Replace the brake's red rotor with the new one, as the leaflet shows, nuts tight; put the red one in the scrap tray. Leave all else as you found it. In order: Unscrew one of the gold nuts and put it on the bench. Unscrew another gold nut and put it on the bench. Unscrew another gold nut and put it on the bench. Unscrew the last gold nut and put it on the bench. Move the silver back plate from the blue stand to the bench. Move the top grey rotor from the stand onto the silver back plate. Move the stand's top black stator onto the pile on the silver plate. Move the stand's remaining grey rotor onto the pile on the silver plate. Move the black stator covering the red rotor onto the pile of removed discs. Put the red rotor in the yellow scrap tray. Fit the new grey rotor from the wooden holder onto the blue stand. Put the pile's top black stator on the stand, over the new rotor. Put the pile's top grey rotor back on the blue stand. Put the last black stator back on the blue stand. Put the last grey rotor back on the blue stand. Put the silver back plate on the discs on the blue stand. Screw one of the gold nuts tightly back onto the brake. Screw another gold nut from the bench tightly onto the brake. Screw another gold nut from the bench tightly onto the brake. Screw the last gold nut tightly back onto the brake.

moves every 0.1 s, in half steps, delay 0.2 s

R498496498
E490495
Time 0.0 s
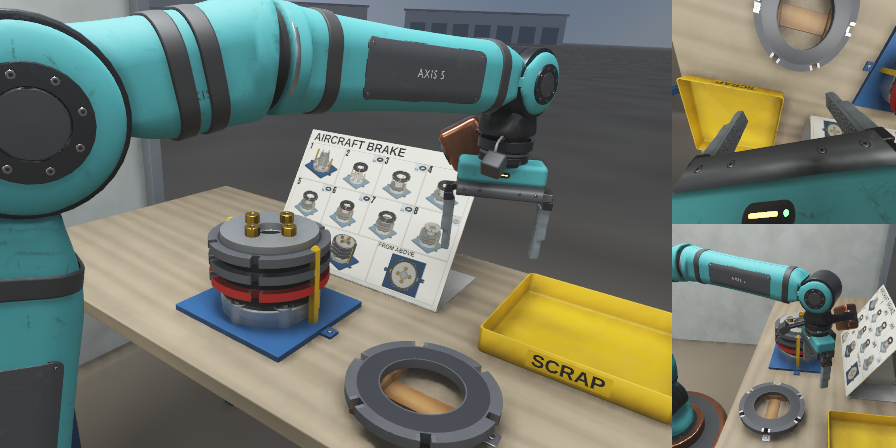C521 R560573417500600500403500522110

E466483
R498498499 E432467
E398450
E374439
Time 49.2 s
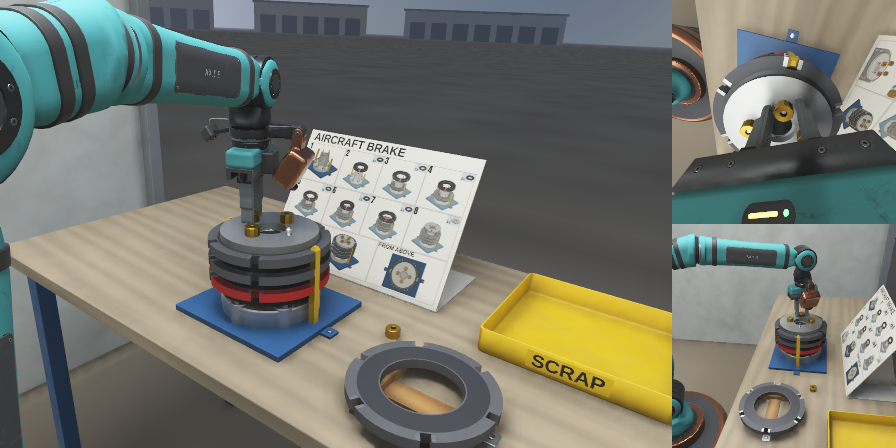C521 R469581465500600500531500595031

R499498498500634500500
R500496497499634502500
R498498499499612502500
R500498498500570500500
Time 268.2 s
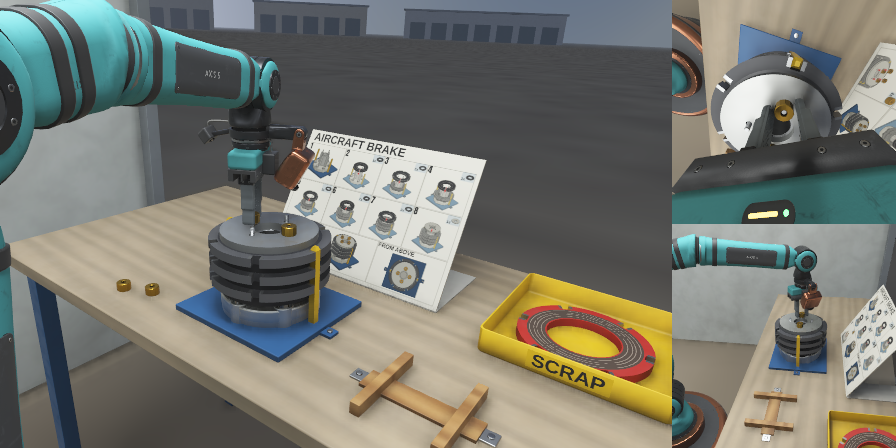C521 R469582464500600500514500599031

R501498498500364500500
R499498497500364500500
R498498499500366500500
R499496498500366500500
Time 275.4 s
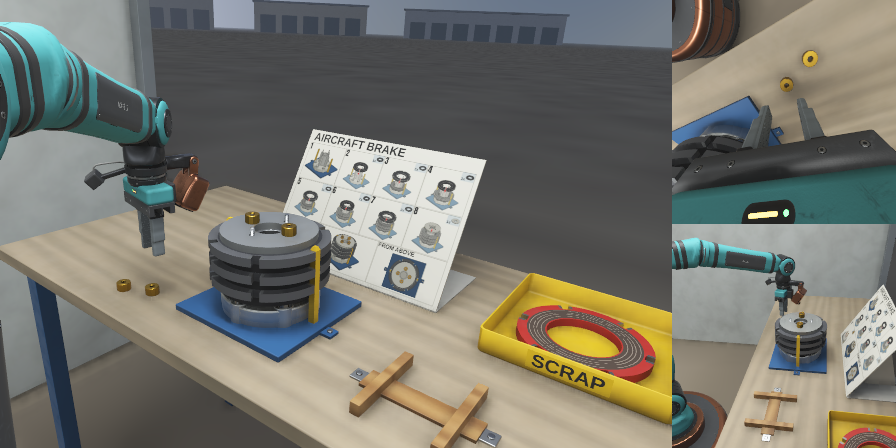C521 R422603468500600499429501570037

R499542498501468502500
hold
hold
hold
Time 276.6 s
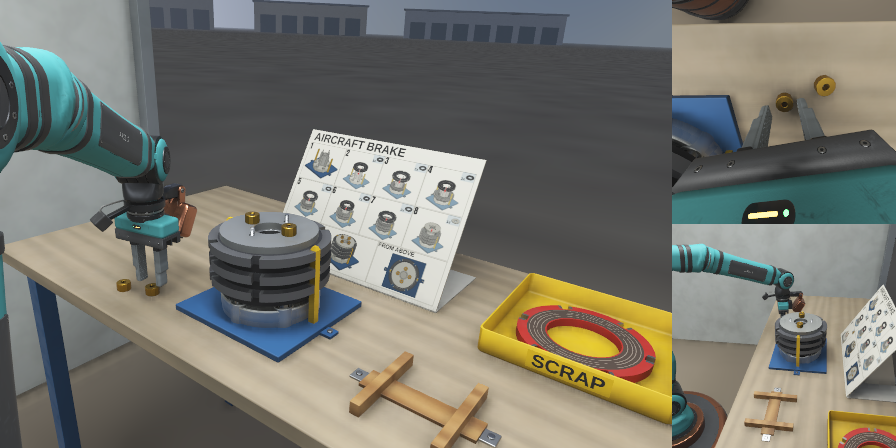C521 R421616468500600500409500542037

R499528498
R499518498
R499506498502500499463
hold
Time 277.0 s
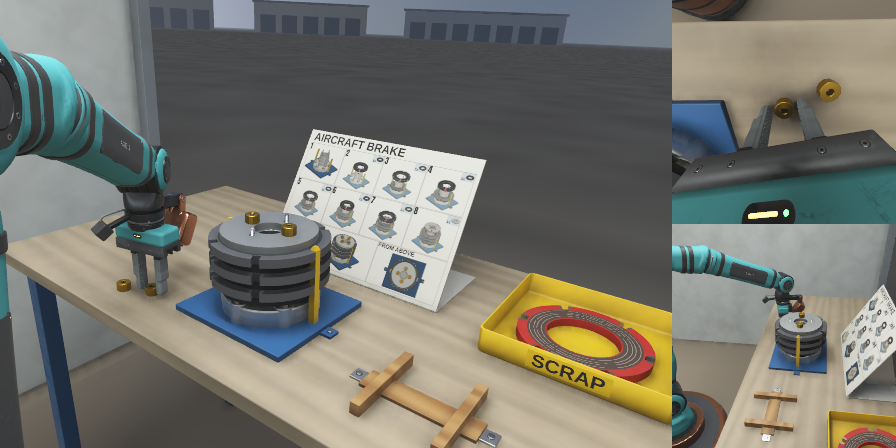C521 R421621468500600499409500542037

hold
hold
R502496499
R502486499
R501474497500496500500
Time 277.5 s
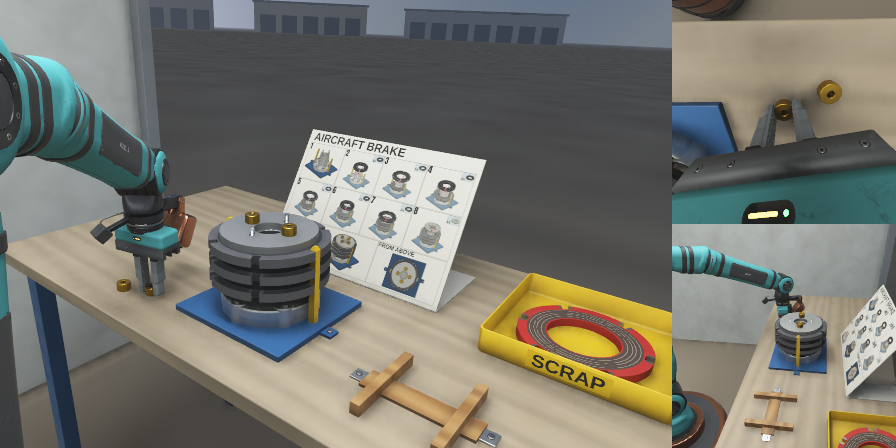C521 R421621468500600500409500542023

R501450497500482500500
R504426498500462500500
R513400499500430500500
R523382498500402500500
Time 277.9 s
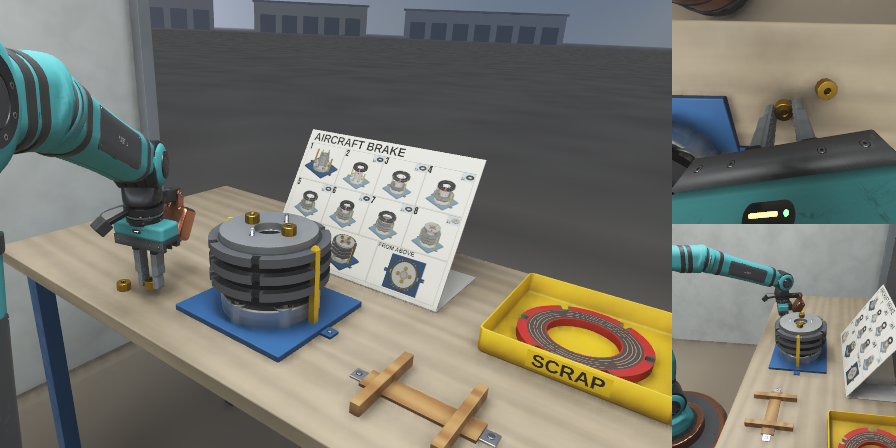C521 R421616468501600500407500537023

R536380497498382500500
R548386496498376500500
R563402497498376500500
R573414495500378500500
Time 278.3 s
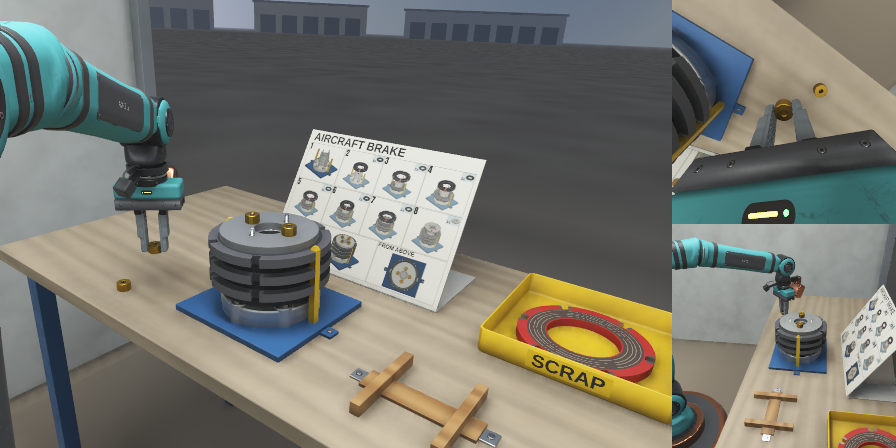C521 R425597468500600500402500480023

R582428495500380500500
R591438495500382500500
R598448496500384500500
R605458495500386500500
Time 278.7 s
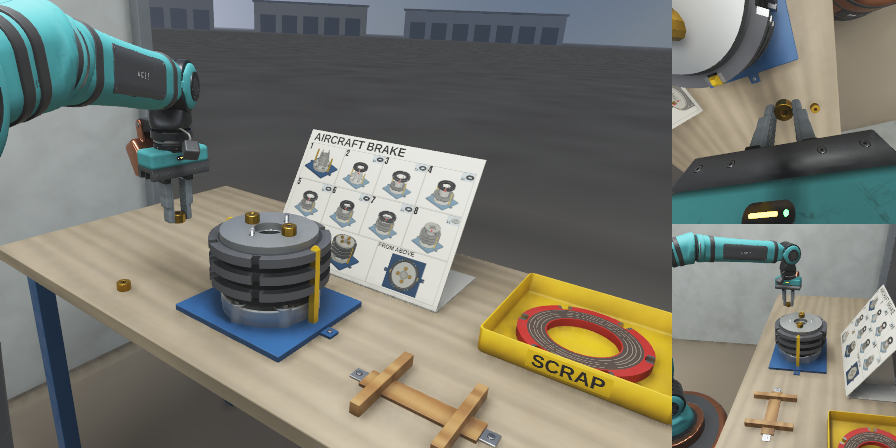C521 R438583468500600500441500419023

R611466493499386498500
R619474494500388498500
R624480494500388498500
R628490496500390500500
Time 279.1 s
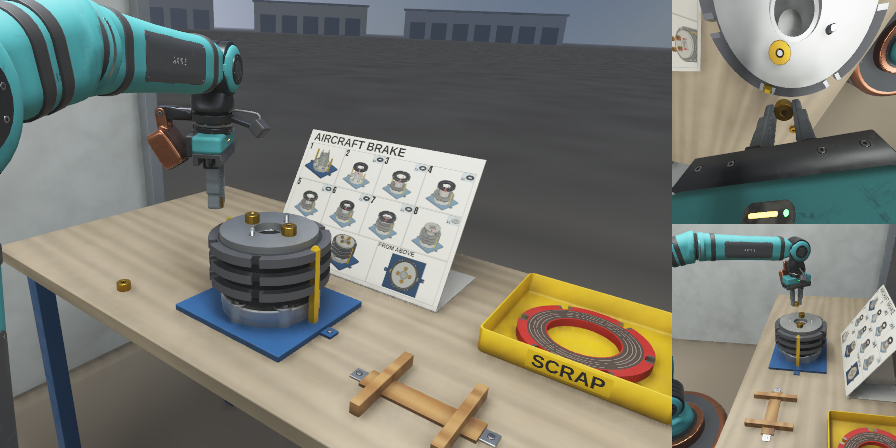C521 R456576467499600500505500400023

R628498494501392498500
R604508495499408497500
R572516496500428497500
R537516497499456499500
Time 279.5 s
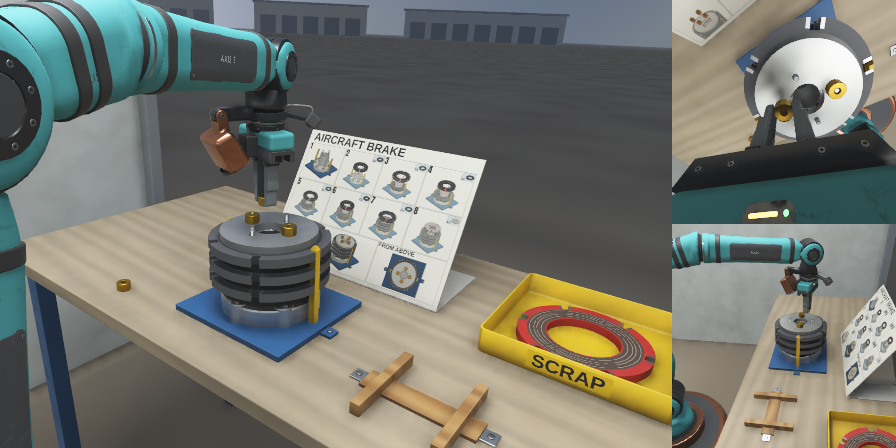C521 R478575467499600500565501424023

hold
hold
hold
R497498499502500499500
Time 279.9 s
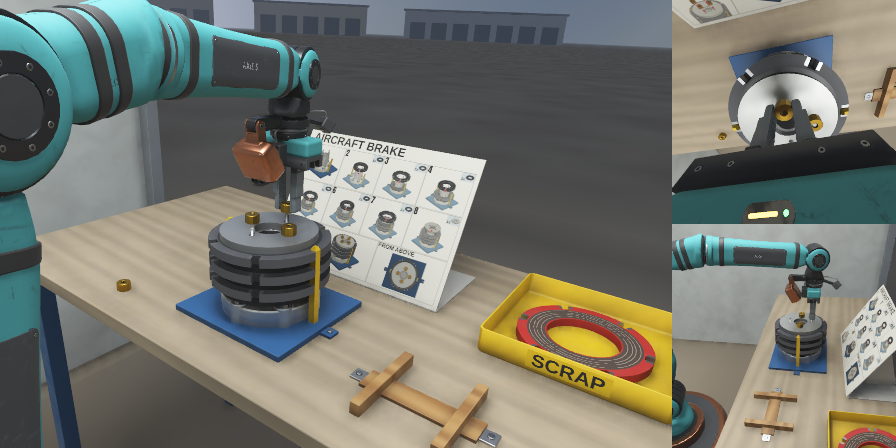C521 R485577466499600500583500444023

hold
hold
R499500498
R499502498
R499506498
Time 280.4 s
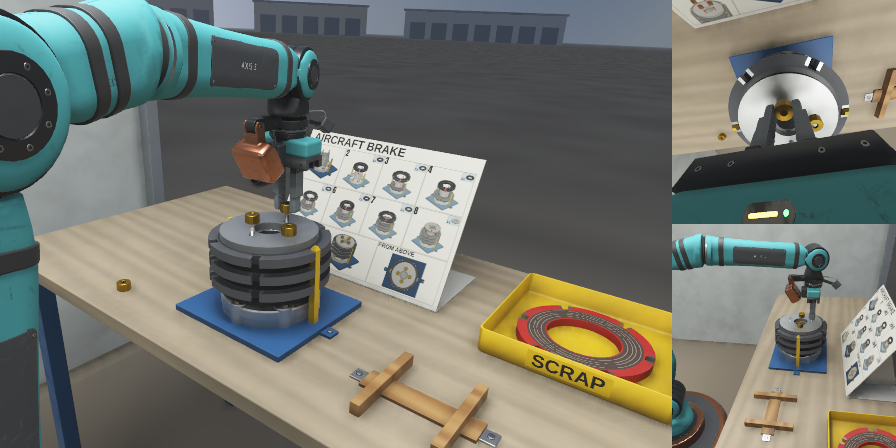C521 R485577466500600500583500444023

R499510498
R499512498
R499514498
R499514498
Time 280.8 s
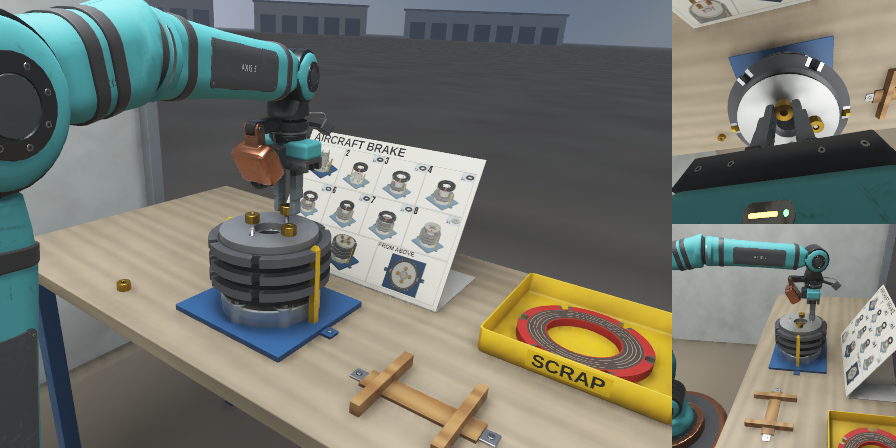C521 R485578467500600500583500444023

R499510498
R499504498
R502500499500512500500
R500500500500552500500
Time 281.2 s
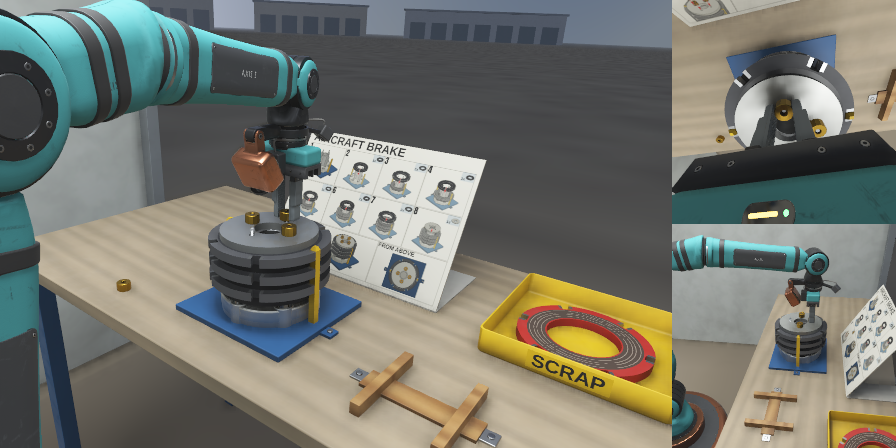C521 R484581466500600500583500444023

R500500500500596500500
R500500500500624500500
R500500500500634500500
R501500498500636500500
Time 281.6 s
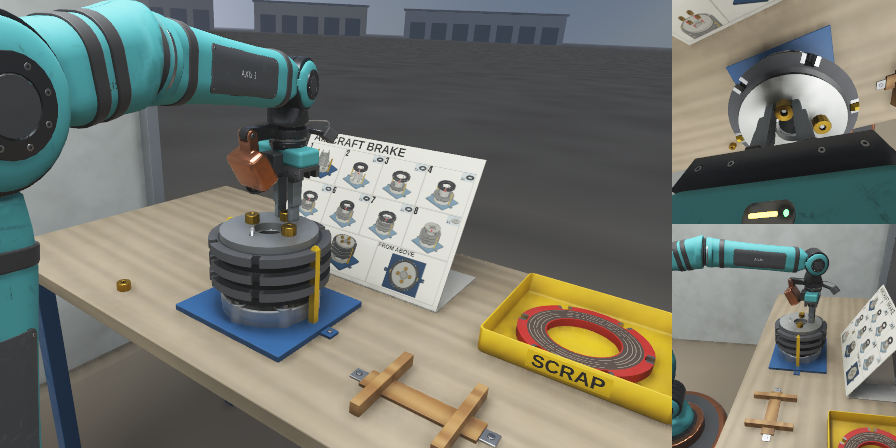C521 R484581466500600500573500431023

R501500498500636500500
R500500498500636500500
R500500498500636500500
R499500498500636500500
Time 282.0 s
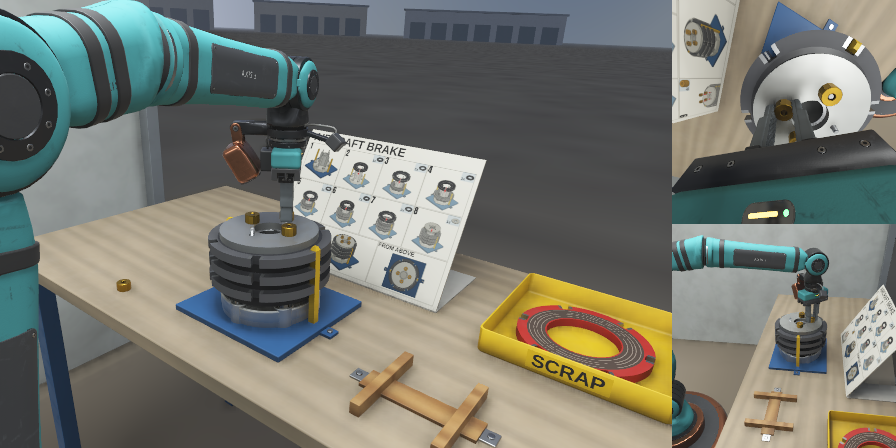C521 R484581466500600500492500400023

R500500500500636500500
R502500499500634500500
R501500498500634500500
R501500498500636500500
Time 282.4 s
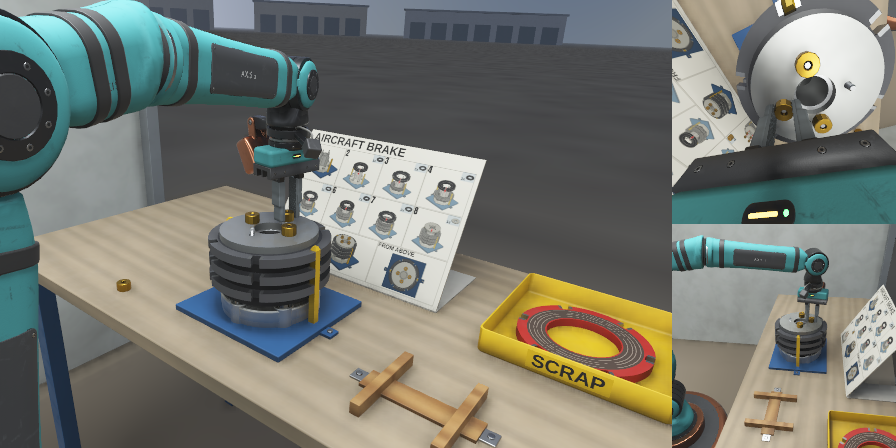C521 R484581466500600500423500437023

R501500498500636500500
R500500498500636500500
R500500498500636500500
R500500500500636500500
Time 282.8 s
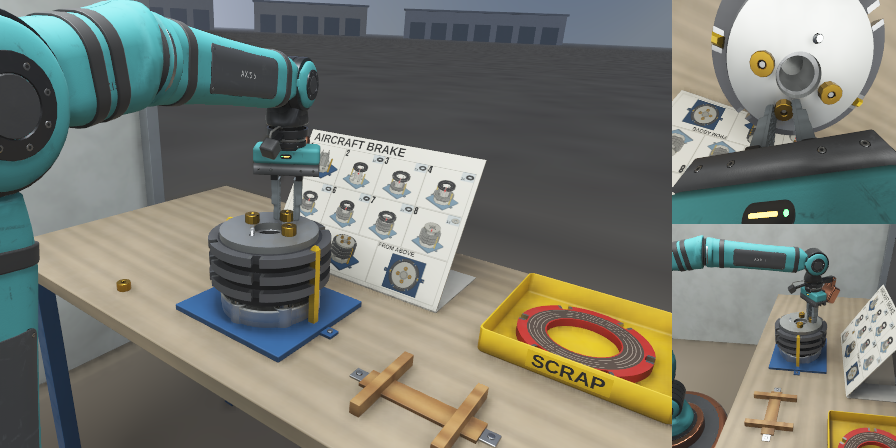C521 R484581466500600500401500512023

R500500500500636500500
R500500500500636500500
R501500498500636500500
R501500498500636500500
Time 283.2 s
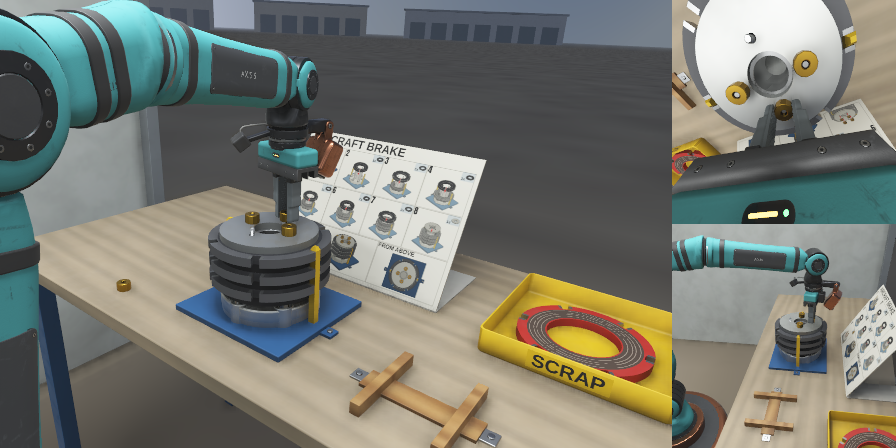C521 R484581466500600500440500580023

R500500498500634500500
R500500500500634500500
R500500500500628500500
R500500500500592500500
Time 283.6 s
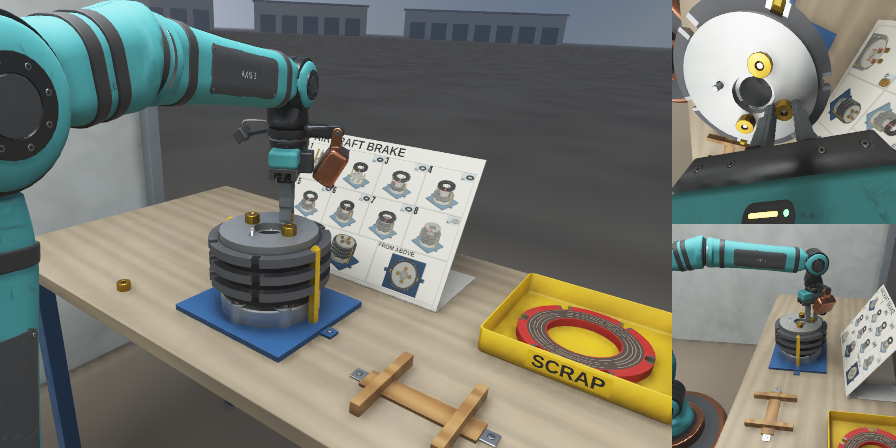C521 R484581466500600500517500599023

hold
hold
hold
hold
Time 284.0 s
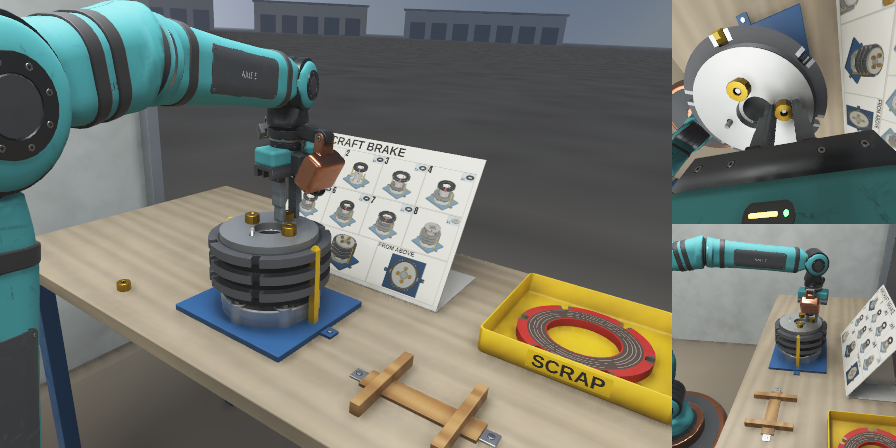C521 R484581466500600500567500574023

R500500500500456500510
R500500500500410500508
R500500500500374500500
R498496497500366500500
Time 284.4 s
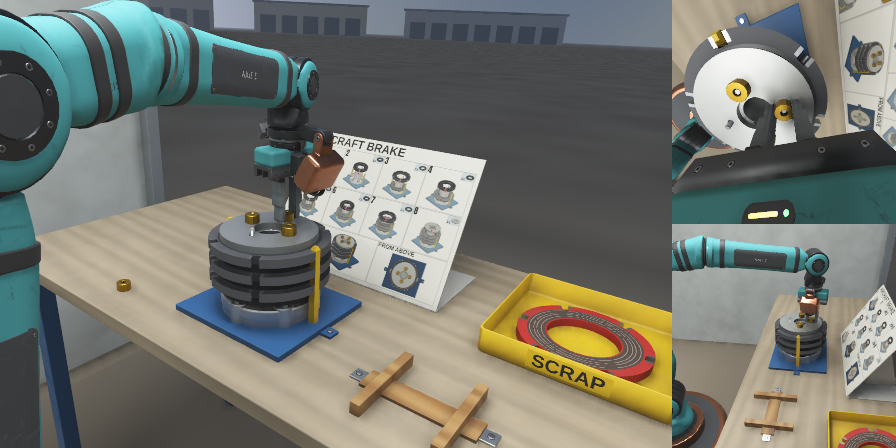C521 R484581466500600500566500575027

R499496496502364499500
R499496496502364500500
R500498498502364500500
R499498498500364500500
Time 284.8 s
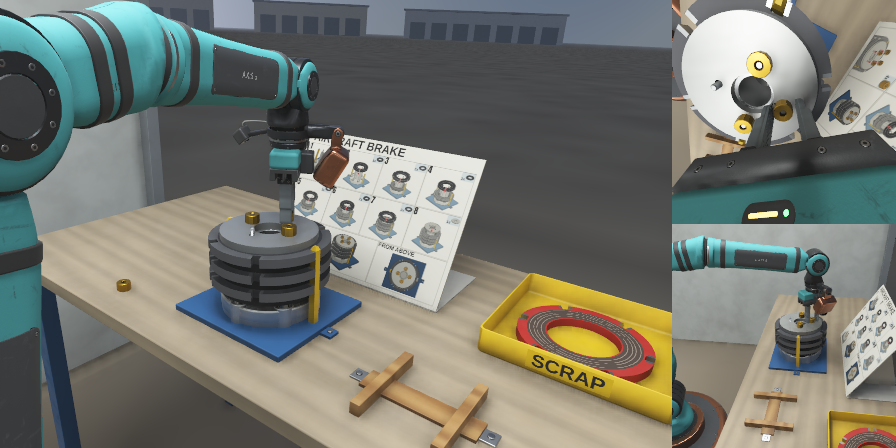C521 R485582467500600499495501600031

R498498499500364500500
R498496499500366500500
R499496498500366500500
R499496498500366500500
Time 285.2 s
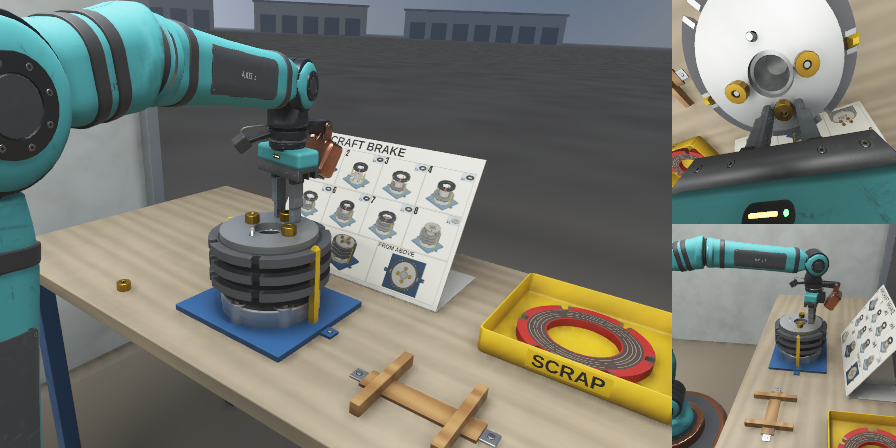C521 R485582467500600500423500564031

R499498498500364500500
R500498498500364500500
R500498498500364500500
R499496497500364500500
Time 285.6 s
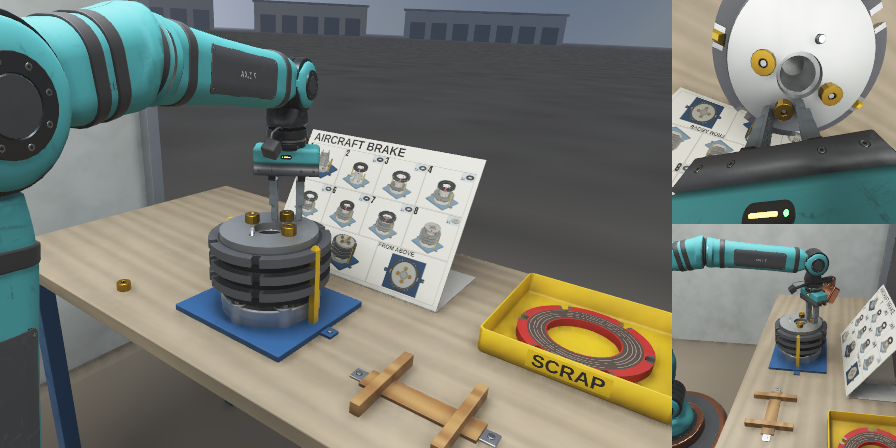C521 R484581467500600500400500499031

R499496497499364502500
R499496499499364501500
R499498498500364500500
R499498498500364500500
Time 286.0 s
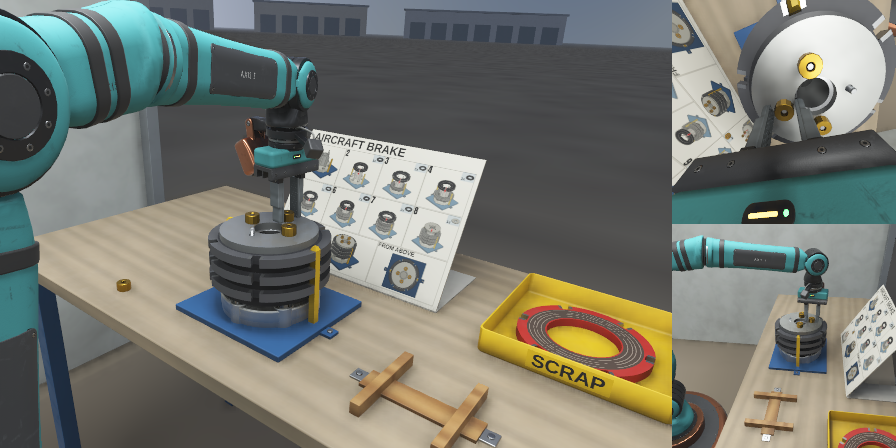C521 R484581466500600500440500420031

R500498498500366500500
R500498498500366500500
R500498500500370500500
R499496497500404500500
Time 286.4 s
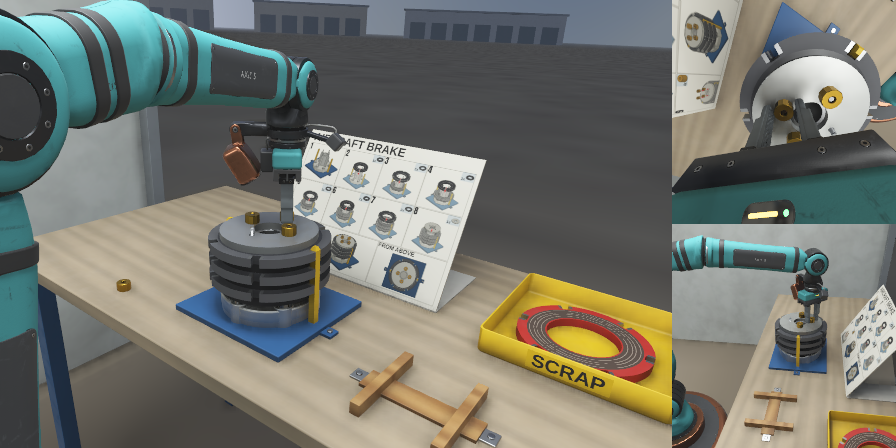C521 R485581466500600500518500402031

R498496499500454500469
R499498499500526500500
R499498499500584500500
R499498499500620500500
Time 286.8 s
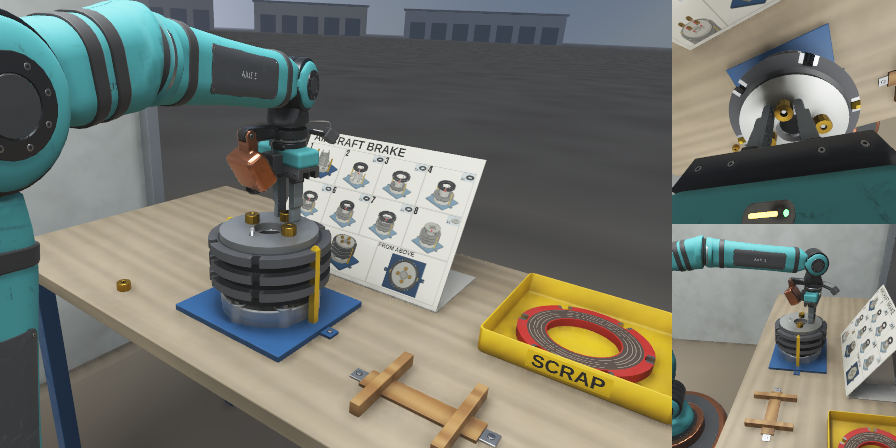C521 R485581467500600500571500429024

R498498499500632500500
R499498497500636500500
R498498498500636500500
R498498498500636500500
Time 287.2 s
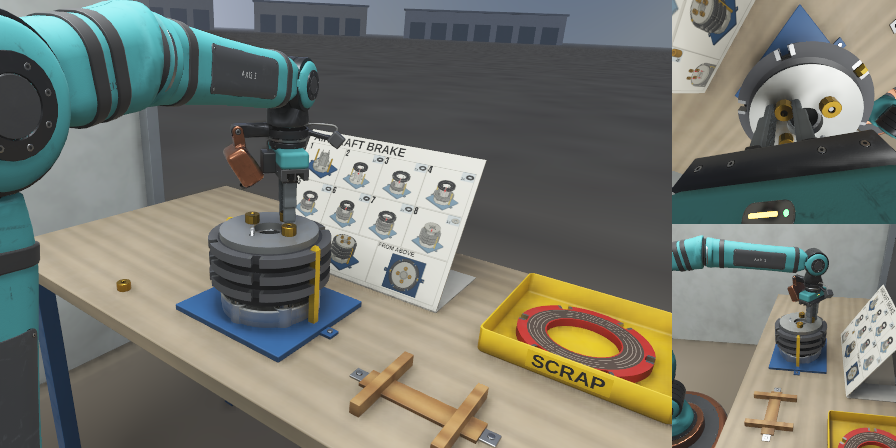C521 R485581466500600500520500402023

R500498498500636500500
R499498498500636500500
R499498498500636500500
R500498500500636500500
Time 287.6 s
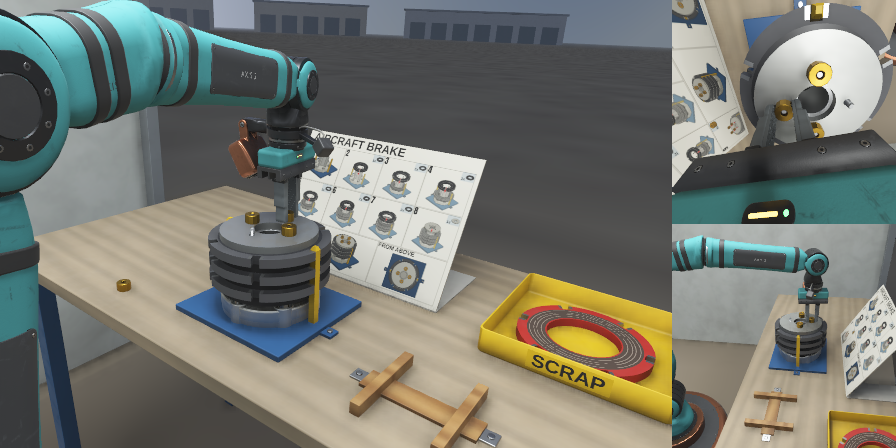C521 R485581466500600500442500418023

R500498500500636500500
R500498500500634500500
R500498500500634500500
R500498500500636500500
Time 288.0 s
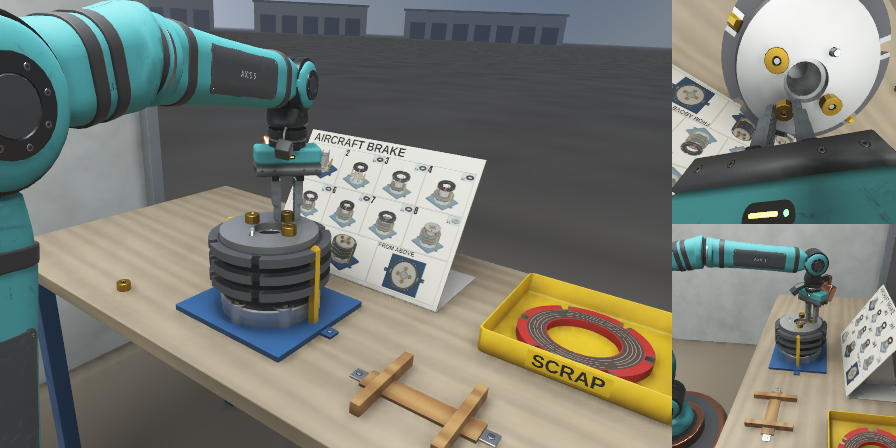C521 R484581466500600500401500486023

R500498500500636500500
R500498500500636500500
R500498500500636500500
R500498500500636500500
